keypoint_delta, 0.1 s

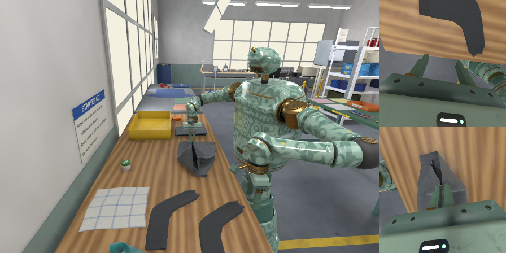R 28 543 1147, 1 97 -25, -100 -1 -8, 8. L 237 498 591, 1 100 1, 1 -1 100, 66. Base. Camera 1518, 1 36 93, 100 -2 0

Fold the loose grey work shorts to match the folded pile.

R498491531497492472506492473 L500500500500500500500500500 B500500500
